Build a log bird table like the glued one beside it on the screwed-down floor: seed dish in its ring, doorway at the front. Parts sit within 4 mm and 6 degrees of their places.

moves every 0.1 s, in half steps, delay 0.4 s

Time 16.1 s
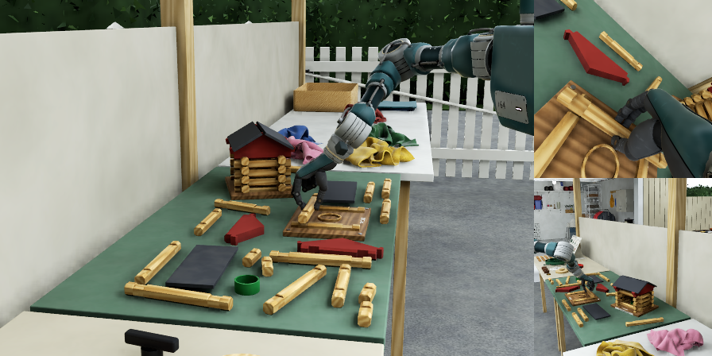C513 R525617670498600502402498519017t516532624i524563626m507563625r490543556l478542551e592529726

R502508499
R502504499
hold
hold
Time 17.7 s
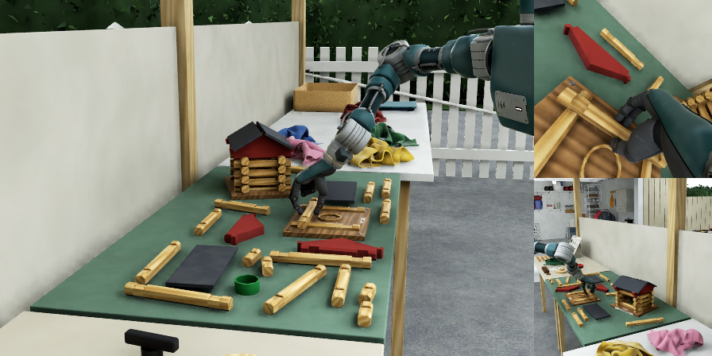C513 R524620671497600503402497518029t515525625i524570625m506569626r490542557l478542552e591530725

R506476396499460498500r500499503l500500502e459494476
R507484382499440498500r500500502e455494469
R507492382499430498500r500500501e457496470
R506492389499426498500l501499501e456490467
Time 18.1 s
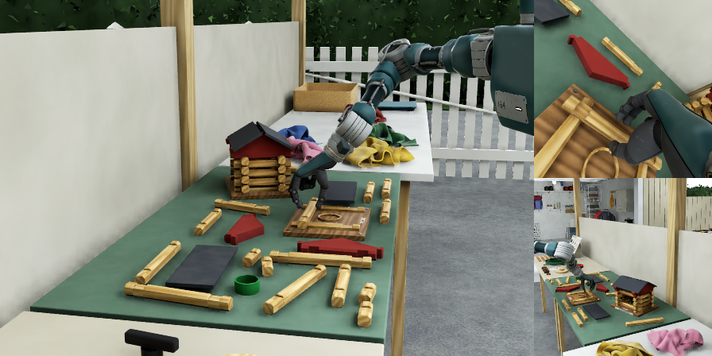C513 R525613664497600503401497512032t515523625i524570625m506571626r490540564l478540558e589528724

R506496396497426499500e454486463
R505496398497426499500e446474453
R505498398497428499500e439470443
R504496396499428498500e438474435
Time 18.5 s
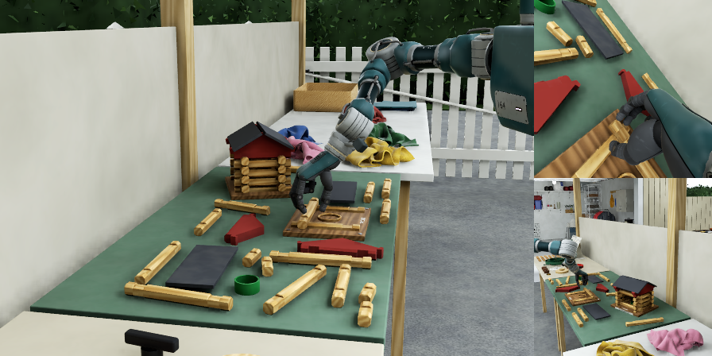C513 R526611641498600502406499467033t515523625i523571625m506571626r490540566l478539559e580527718

R505498398499432498500
R505500403497438499500e441474416
R501502404498444501500
R503508403498450501500e460532430
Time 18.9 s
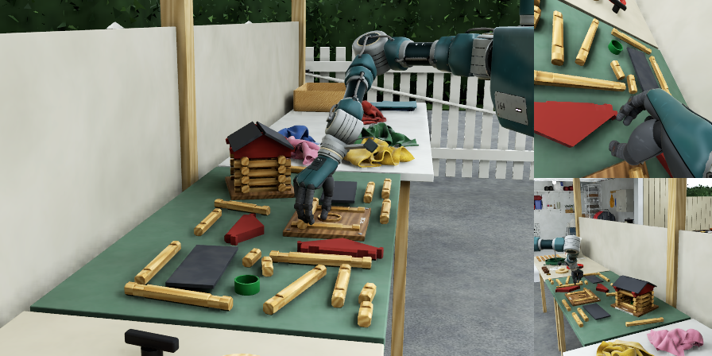C513 R527611620499600501434500425033t515523625i523571625m506571626r490540566l479539560e568522706

R503512414499462503500e474556448
R509526444500480500500e484554468
R505520470e490520476
R506514489e495512489
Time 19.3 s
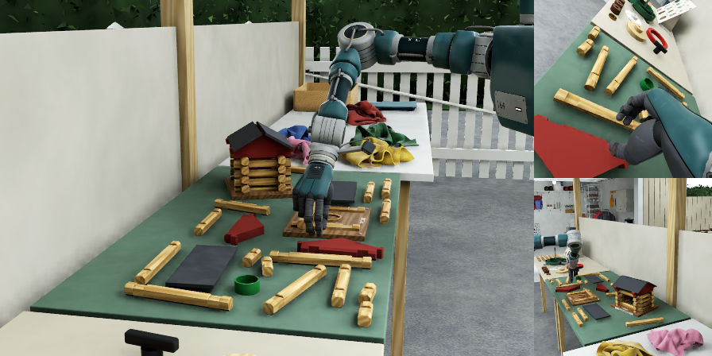C513 R527611600499600500470500405033t515523625i523571625m506571626r490540566l479539560e556519689

Re502504499
hold
R502500499500500500500
hold
